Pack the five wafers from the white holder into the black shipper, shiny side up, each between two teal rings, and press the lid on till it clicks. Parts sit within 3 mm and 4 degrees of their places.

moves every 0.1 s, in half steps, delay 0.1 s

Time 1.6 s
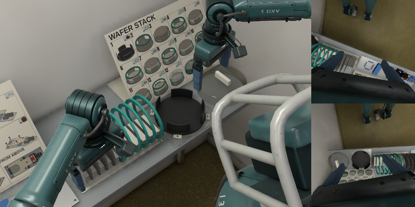C548 R535677434500600500432500427110e610621425 L466684366500600500432500426110e445642294

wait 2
R503498504500502500500
R509496509501504503500
R515492516500506504500
R519490520501508507500e527506495
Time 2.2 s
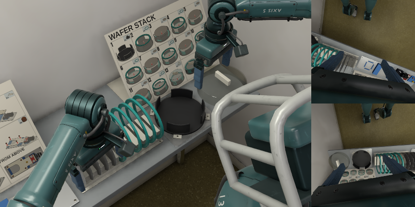C548 R536677435499600500430499428110e611621425 L466684366500600500432500426110e445642294

R525488527501510507500e535506492
R530486530500512509500e539512492
R537486533499514511500e547518494
R541488535498516513500e552524494
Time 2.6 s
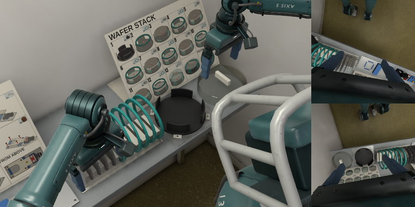C548 R542674441493600500425495434110e618623424 L466684365500600500432500426110e445642294

R545490537498518514500e554528493
R547494536498518514500e554536493
R547498536497516516500e556542494
R548502534494514517500e555550497
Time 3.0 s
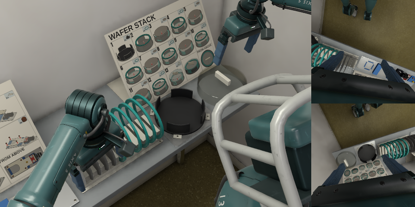C548 R552672449482598500418485445110e630630423 L466684365500600500432500426110e445642294

R545508530491514518500e551556500
R540516528491512518500e547562503
R531522524491510520500e539568507
R522528519489506519500
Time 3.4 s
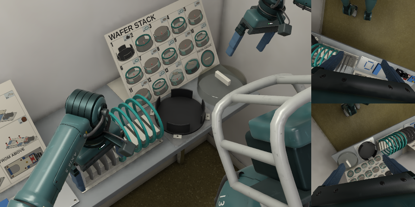C548 R561675456467594496417469454110e641642423 L466684366500600500432500426110e445642294

R510532516487502518500
R497534512487500518500e509574522
R484536506488496516500e501576527
R471534500489492515500e486572533
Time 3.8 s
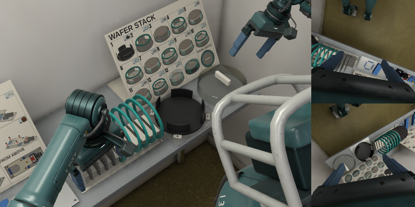C548 R562682458454588488422453459110e646659426 L466684366500600500432500426110e445642294

R460532496491488514500e478566536
R451530492492486512500e466560539
R448530488493486505500e457552539
R448534488493486497500e451540538 Le500500500
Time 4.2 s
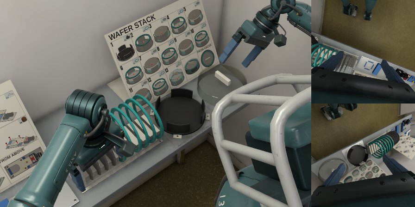C548 R553689457448582477431443456110e642673434 L466684366500600500432500426110e445642294

R450532489495488491500e448524539
R449532487497488488500e442516539
R449530487501488485500e443506535
R457526488504488482500e445492531
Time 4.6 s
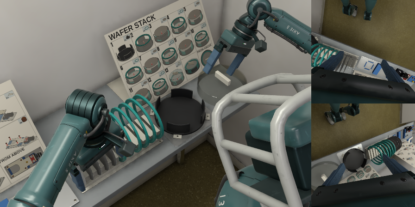C548 R542696454456585470431447451110e630680442 L466684366500600500432500426110e445642294

R460518487507490481500e444486529
R462514491509492480500e447480523 Le500502500
R466510493514492480500e448472517
R471506495516492481500e456470514
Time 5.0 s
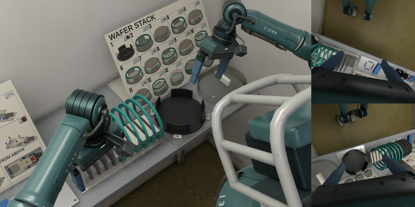C548 R533700452472592472428461443110e618677448 L466684366500600500432500426110e445642294

R479502499516494481500e455468512
R481500502516496481500e461466508
R485498504517498484500e467466504
R488494506518498486500e468466502
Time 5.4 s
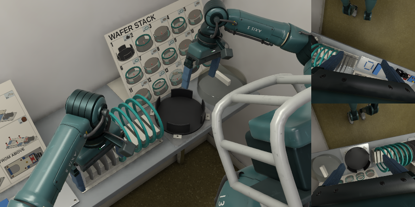C548 R529700452486598483426478436110e608670450 L466684366500600500432500426110e444642295

R492492507515498487500e473468501
R495492506515500487500e479470499
R497492507513500491500e481472498
R497494505511500492500e490480498
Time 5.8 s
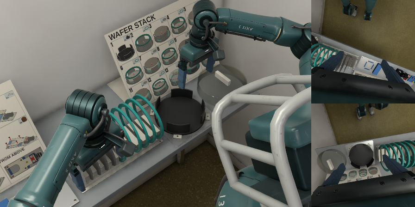C548 R527699453496600495425494434110e603663450 L466684366500600500432500426110e445642295

R499494506507502495500
R500496504504502495500
hold
R500500500
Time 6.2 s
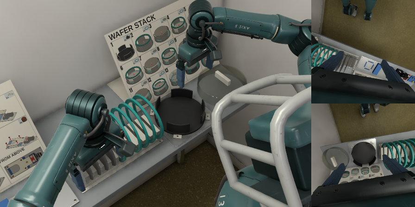C548 R527697455500600500425500434110e600660450 L466684366500600500432500426110e445642295

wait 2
B500499500
B498496501
B496490503
B494484504
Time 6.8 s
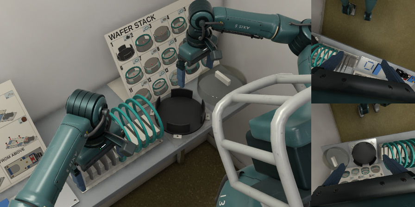C548 R528697455500600500425500434110e601660450 L467684366500600500432500426110e445642295

B492478505
B490473506
B488470508
B487467508
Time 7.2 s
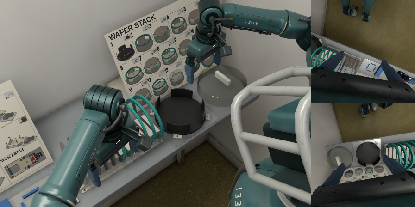C548 R535697459500600500426500433110e607660455 L476684369500600500434500425110e454642297

B487465509
B487464509
B487465509
B487466508
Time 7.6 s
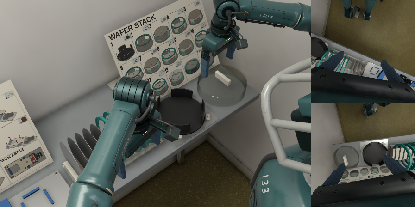C548 R546697466500600499428500431110e618660464 L489684374500600500436500423110e469642302

B488468508
B489472507
B490476506
B492480505
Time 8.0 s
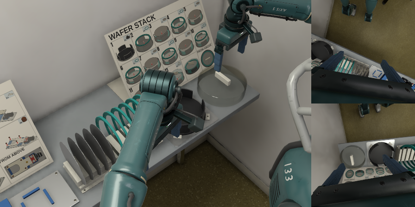C548 R556698472500600499429500429110e628660472 L501684379500600500438500422110e483642306

B495485504
B497492502
hold
hold
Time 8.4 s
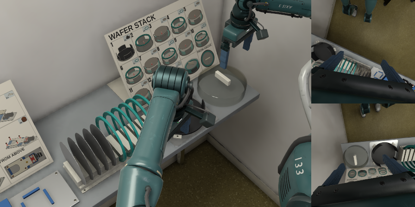C548 R560698475500600499430499429110e633660476 L506684381500600500438500421110e490642308

hold
hold
R497510510500502500460 L503508506503496495460
R492522518500504500460 L505518512506492490460
